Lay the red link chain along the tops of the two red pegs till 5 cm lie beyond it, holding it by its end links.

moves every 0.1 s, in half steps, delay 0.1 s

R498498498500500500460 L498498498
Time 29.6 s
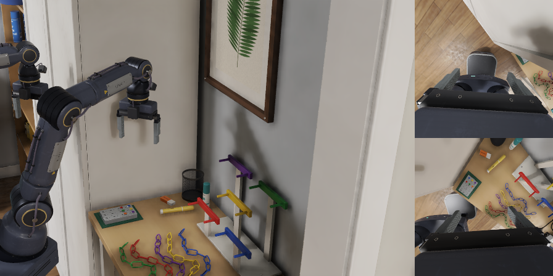C523 R452678673500600500595500468110e408627609 L359677708500600500595500468110e289625672

R497514491500500500460
R495538479500500500460
R493562467 L496500499
R495582457
R493594452500498500460
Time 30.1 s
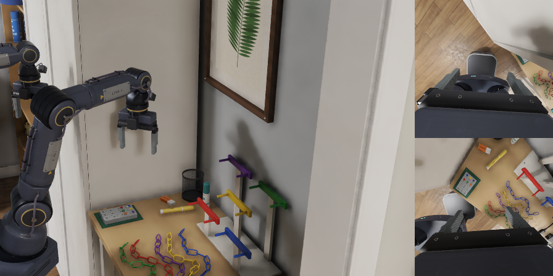C523 R452687668500600500595500468092e404626607 L359677708500600500595500468110e290625672

R494596450500498498460
R493594454500500498460
R495592457500500500460
R496596461500500500471
R497596467
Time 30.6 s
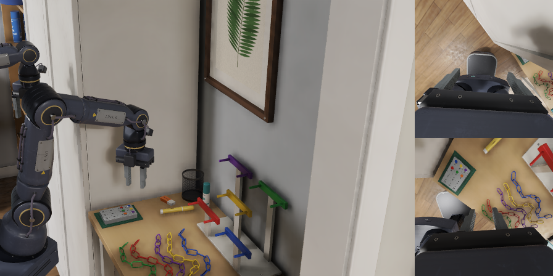C523 R451714656500600500595500469032e399625605 L359677708500600500595500468110e290625672

R496594473
R496594475500498500500
R495580479
R497562483
R498536490
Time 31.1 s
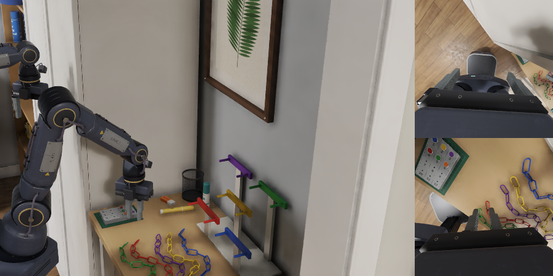C523 R450739649500600500595500469024e409628609 L359677708500600500595500468110e290625672

R497514495
hold
hold
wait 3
R496496497
hold
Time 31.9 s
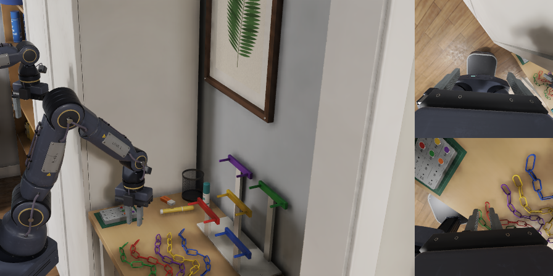C523 R450741649500600500595500469024e410628609 L359677708500600500595500468110e290625672

hold
hold
R503522492500502498500
R508544487500504498500
R508552487502504500500
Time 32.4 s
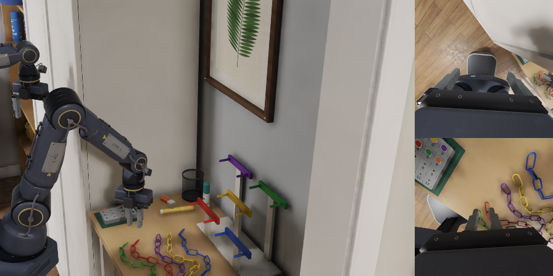C523 R451744648500600500595499468024e411628610 L359677708500600500595500468110e290625672

R505546491502504500500
R501542492
R499536496
R498524500
R498518500e520512499
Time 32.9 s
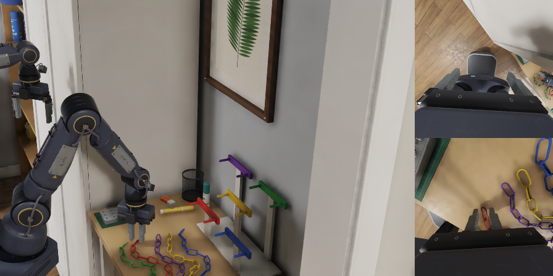C523 R452756646500600500594500466024e421633612 L359677708500600500595500468110e290625672

hold
hold
hold
hold
R496498497500500500476
hold
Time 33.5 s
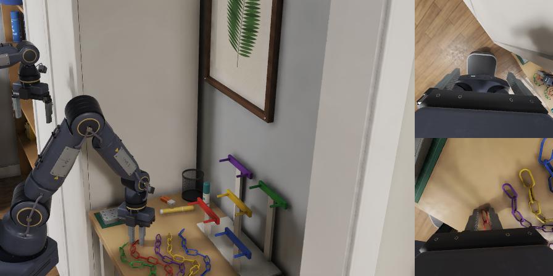C523 R452757646500600500594500466024e423634612 L359677708500600500595500468110e289625672

hold
hold
R500496498
R508482489
R517466480500502500500
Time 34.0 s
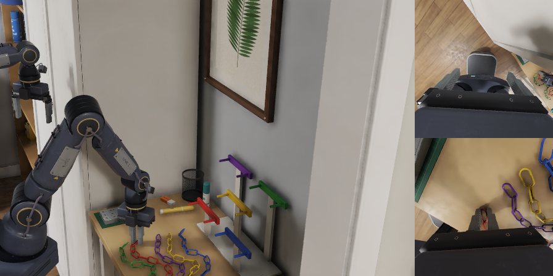C523 R453756645500600500594500466014e422634612 L359677708500600500595500468110e290625672

R527450472
R534440463500502498500
R541428460501504494500
R543418460504504490500
R542410466506504487500
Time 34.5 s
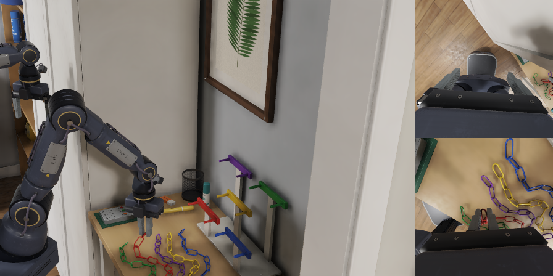C523 R462740636504600502593497464014e409628608 L359677708500600500595500468110e290625672

R541402470509504483500
R536398475509506481500
R532394479511506481500
R527392482511504481500
R523392481511504481500
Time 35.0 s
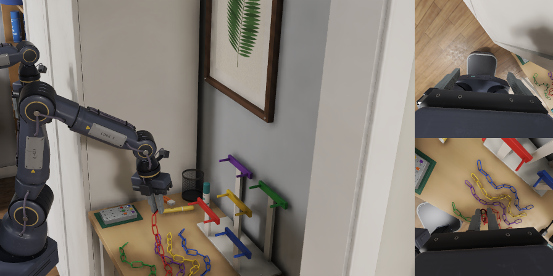C523 R472713630520597510590486459014e391623608 L359677708500600500595500468110e290625672

R518392478511504481500
R512394476511504481500e445496504
R508402473509504483500
R507406471509504483500
R508410475510504485500
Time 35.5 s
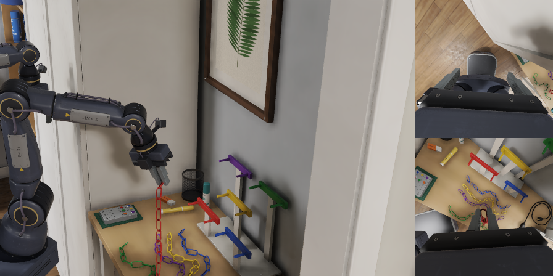C523 R476686624536592518585476454014e377622607 L359677708500600500595500468110e290625672

R511416479510504485500
R522426491508504487500
R530432503508504489500
R542440519507504491500
R550448530505504495500
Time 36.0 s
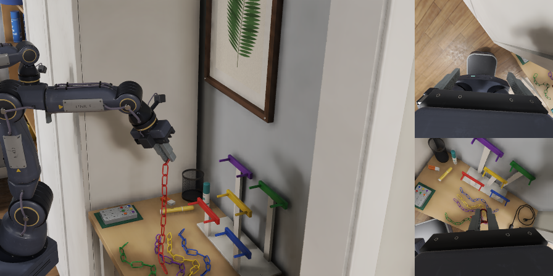C523 R483666623546586523581471449014e378622606 L359677708500600500595500468110e290625672

R561456538505504497500
R569462541502504498500
R575472540502504500500
R577478536502504500500
R580484531504504501500
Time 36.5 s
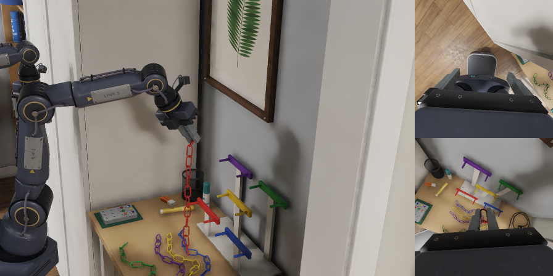C523 R500658633547585523579472445014e394623607 L359677708500600500595500468110e289625672

R577490524504504499500
R568496517502504498500
R558498515502504498500
R540500514502504500500
R524504514
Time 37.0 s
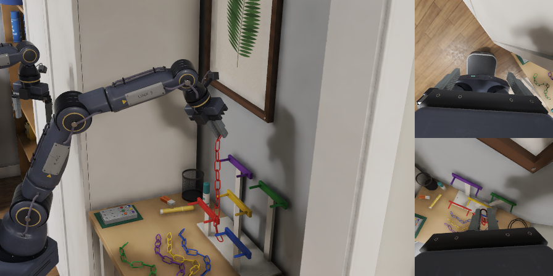C523 R519657638547585524577473442014e416630610 L359677708500600500595500468110e289625672

R506518511
R496530510
R491534509
R490526511
R493514509
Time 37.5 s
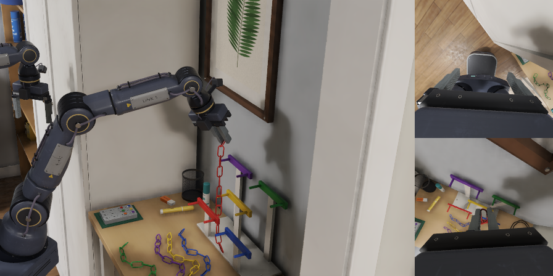C523 R520664642547585523577473441014e418631610 L359677708500600500595500468110e289625672

hold
R496498499
hold
hold
hold
